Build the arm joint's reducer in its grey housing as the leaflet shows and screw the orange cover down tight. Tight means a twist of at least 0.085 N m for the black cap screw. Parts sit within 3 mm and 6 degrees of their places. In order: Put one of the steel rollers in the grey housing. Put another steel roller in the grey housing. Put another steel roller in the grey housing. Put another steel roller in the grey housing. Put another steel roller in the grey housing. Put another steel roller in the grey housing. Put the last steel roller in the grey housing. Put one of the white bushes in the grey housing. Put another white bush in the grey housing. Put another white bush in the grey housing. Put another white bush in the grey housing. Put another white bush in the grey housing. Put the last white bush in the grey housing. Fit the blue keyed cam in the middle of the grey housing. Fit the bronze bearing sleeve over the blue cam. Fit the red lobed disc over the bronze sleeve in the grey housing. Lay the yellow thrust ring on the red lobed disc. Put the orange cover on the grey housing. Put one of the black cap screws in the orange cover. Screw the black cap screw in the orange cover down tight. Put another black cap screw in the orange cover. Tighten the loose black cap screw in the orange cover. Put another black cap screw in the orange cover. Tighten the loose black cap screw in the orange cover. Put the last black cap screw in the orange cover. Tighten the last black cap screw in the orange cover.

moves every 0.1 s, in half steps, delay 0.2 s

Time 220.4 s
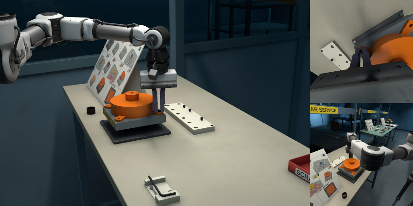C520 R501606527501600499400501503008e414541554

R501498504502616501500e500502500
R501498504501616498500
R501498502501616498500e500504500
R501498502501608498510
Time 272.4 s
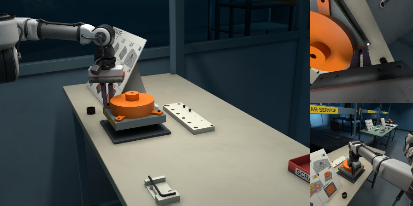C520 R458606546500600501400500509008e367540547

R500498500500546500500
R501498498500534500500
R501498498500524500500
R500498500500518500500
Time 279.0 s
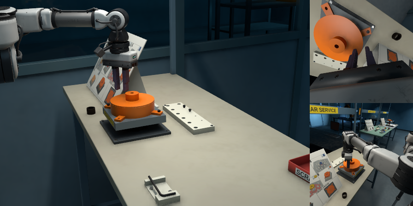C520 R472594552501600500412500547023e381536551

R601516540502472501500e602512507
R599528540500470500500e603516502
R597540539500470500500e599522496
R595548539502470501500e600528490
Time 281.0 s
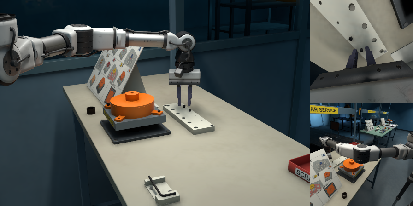C520 R524618573500600500400500506023e437551548

R500500500502500501476
hold
hold
hold
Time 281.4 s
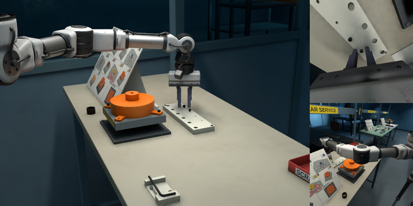C520 R524619573500600500400500506023e437551548

hold
hold
R500496500
R500484500e502484501
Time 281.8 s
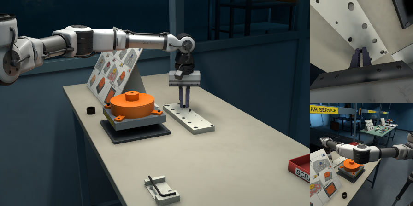C520 R524619573500600501400500506008e437551548

R497470497
R487454488
R473446472
R457440453
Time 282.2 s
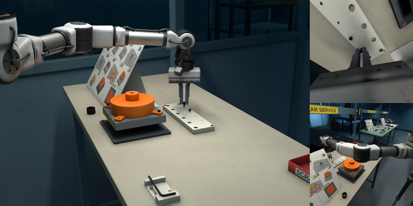C520 R523615572500600501400500506008e437549548

R442444438e431460518
R434446432e423458516
R432446429e428462511
R433446428e429466508
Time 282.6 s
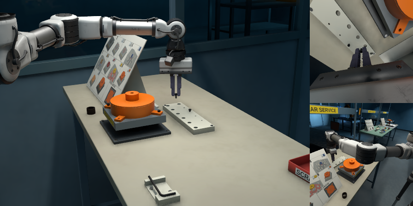C520 R514603563500600501400500506008e426542551

R433448428e437466503
R431450427e435468501
R429456426e440470498
R428464424e441474496
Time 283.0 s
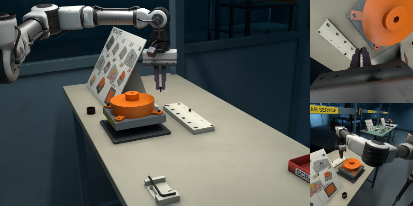C520 R500593548500600501400500506008e412535553

R428474422e443478495
R427492420e443488495
R426510422e445496495
R430524425e451506497
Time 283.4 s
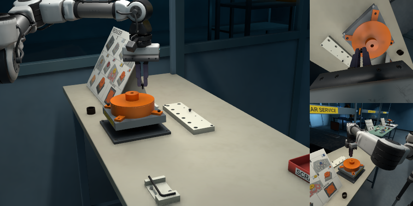C520 R486586533500600501400500506008e399529552

R438532433498500499500e459510497
R454542450e473518499
R469548469e485518500
R486552484
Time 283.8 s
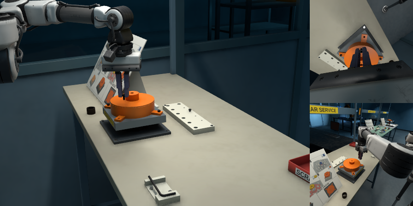C520 R473591519501600501400501506008e389529552

R495548495
R499530498
hold
R500500500
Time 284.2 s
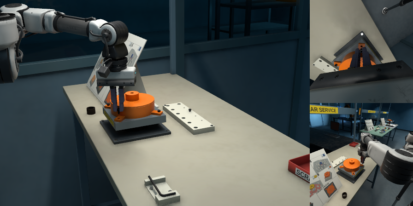C520 R470601516500600500400500506008e388534552

hold
hold
R500502500
R500504500498500499500
R500506500
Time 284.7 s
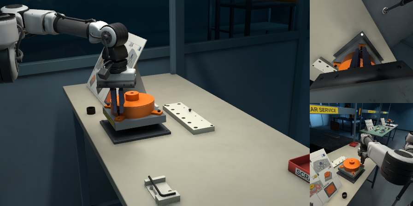C520 R470602516500600501400500506008e388535552

R500506500
R500506500
R500508500
R500508500
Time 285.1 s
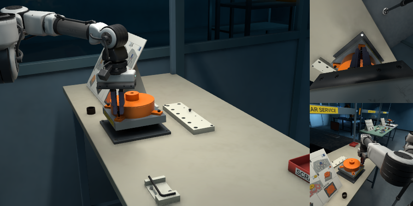C520 R470603515501600500400501506008e387536552

R500508500
R500508500
R500510500
R500508500
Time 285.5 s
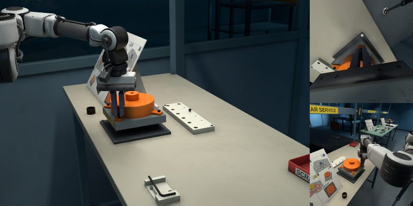C520 R470604515501600500400501506008e388537553

hold
hold
hold
R499500502500508500500
R499500502500542500500e502498499
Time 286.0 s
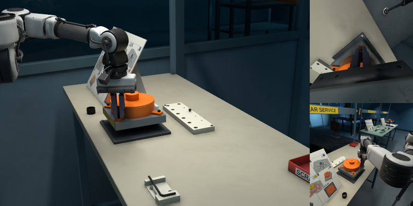C520 R470605515501600500400501506008e388537553

R499500502500582500500
R499500502500604500500
R499500502500610500500e502510501
R499500502500610500500
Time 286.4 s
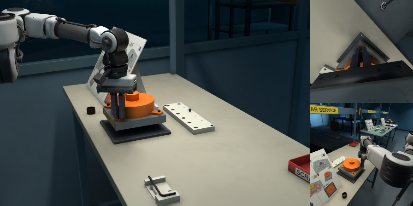C520 R470605515500600499406501533008e388537553

R499500502500612500500e502508501
R499500502500612500500
R499500502500604500510e498504501
R499500502500568500505
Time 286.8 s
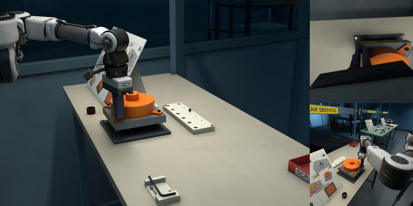C520 R470606515500600499454501589008e388540553

hold
R499500502500506500500
hold
hold
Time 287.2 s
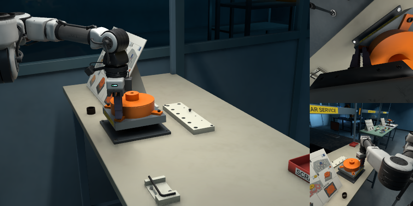C520 R470606515500600499502501600008e388541553

R500500500500492500500
R500500500500454500500
R500500500500412500500e498494499
R500500500500386500500
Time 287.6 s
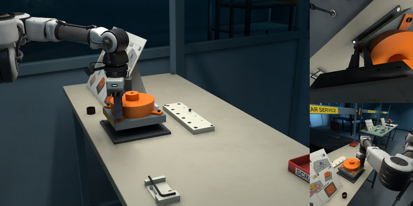C520 R470606516500600499501501600013e388541553

R500502500500380500500e501488498
R501502498500380500500
R500500500502382501500e502484499
R500500500502382501500
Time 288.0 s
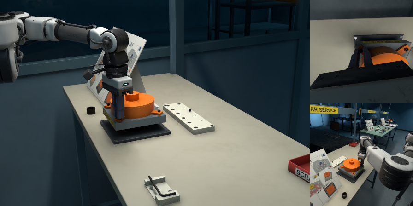C520 R470606516500600499436501577013e388540553

R500500500500380500500e501486498
R501500498500380500500
R500500500499380502500e502484499
R500500500499382502500
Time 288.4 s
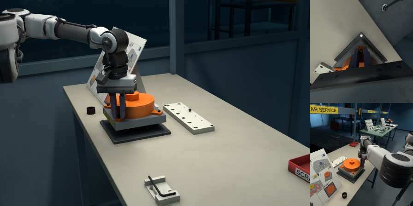C520 R470606515501600500400501505013e388537553

R500500500500382500500e503484497
R499500502500380500500
R499500504500380500500e499488498
R499500502500380500500
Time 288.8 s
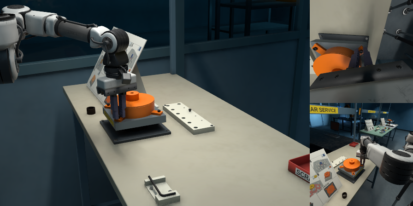C520 R470606515500600500428500430013e388534552

R502500501502380501500e502482499
R501500502499380502500
R501500502499382502500e505480497
R499500502500382500500
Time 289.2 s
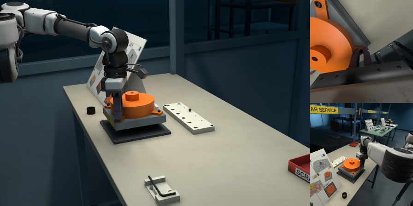C520 R470606515500600500503500400013e388532552

R500500500502380501500e503480497
R498500499500380500500
R500500500500380500500e504480495
R500500500500382500500
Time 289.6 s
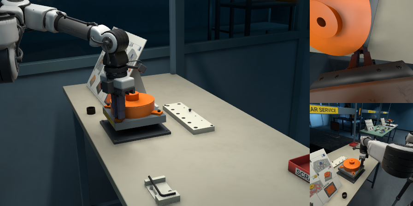C520 R470606516500600500576500435013e389529551

R501500498500390500500e504478495
R500500500500426500500
hold
hold
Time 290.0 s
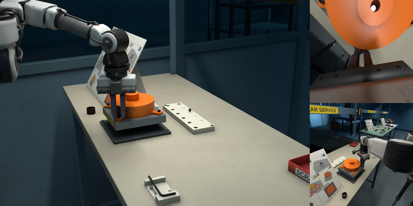C520 R470606515500600500599500510013e390525550

hold
R500500500500500500487
hold
hold
hold
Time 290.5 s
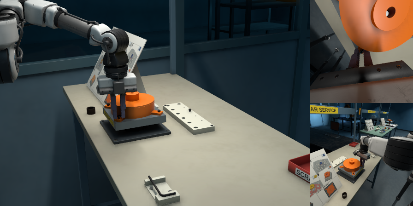C520 R470606516500600500597500524013e390524550

hold
hold
R500500500500526500500
R500500500500568500500
R500500500498604499500e497516503
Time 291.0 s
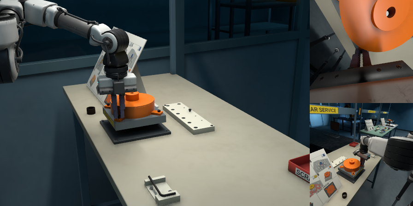C520 R470606516500600500597500524008e390524550

R500500500498616499500
R500502500500618500500e496516505
R500502500501618498500
R500502500500620500500e499514504
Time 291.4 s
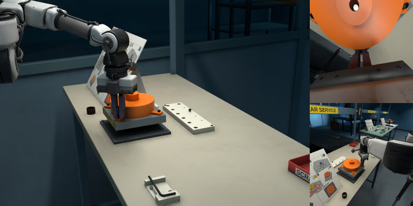C520 R470606516500600499593500464008e389527551

R500502500500620500500
R500502500500618500500e497514503
R500502500500618500500
R500502500500618500500e497512503
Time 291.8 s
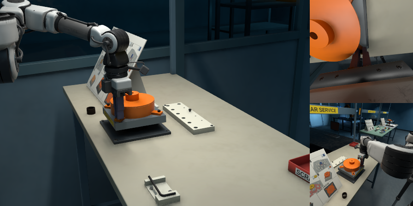C520 R470606515500600500537500407008e389530552

R499502502500620500500
R499502502500620500500e495512503
R499502502500618500500
R499502502500618500500e498510501
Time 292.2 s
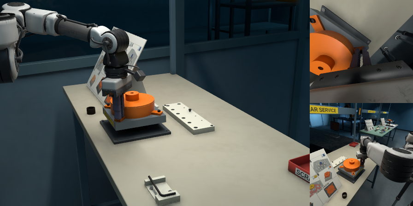C520 R470606515500600500457500410008e389533552

R499502502498618499500
R499502502500618500500e498510501
R499502502500618500500
R501502502500620500500e499508502
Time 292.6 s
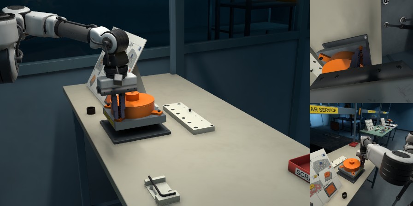C520 R470606515500600499404500471008e388536553

R501502502500620500500
R501502502501618498500e496506501
R501502502501618498500
R501502502500618500500
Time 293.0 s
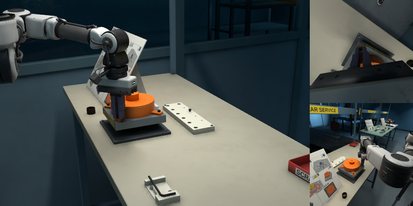C520 R470606515500600500414500551008e388538553

R501502502500618500500e502510501
R501502502498594499510
R502502501498550499504
hold
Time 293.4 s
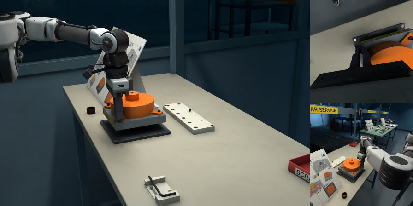C520 R470606515500600500478500598008e388540553

R502502501501502498500
hold
R501500502
R501500502500474500500
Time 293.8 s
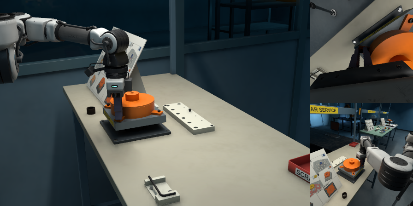C520 R470606515500600499501501600012e388541553

R502500501500430500500e500490500
R499500502499394502500
R499500502499380502500
R500500500500380500500e498490499
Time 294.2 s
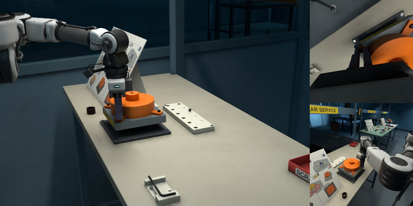C520 R470606515501600500481500598012e388540553

R501500498502382501500
R500500500502382501500e502484499
R500500500500380500500
R500500500500380500500e501488498
